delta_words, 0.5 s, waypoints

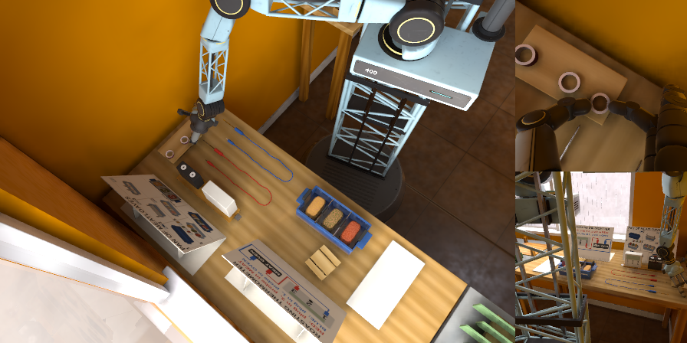R -364 1504 847, -40 90 15, 23 -6 97, 26, tips 0 -27 158, 30 110 169, 0 22 161, -30 107 170. Base. Camera 1526, -6 92 39, 100 6 0

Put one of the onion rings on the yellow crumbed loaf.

R right 44 up 67 near 7 cw 1 close 15t500503499i500501499m500495498r500493504 B500500500
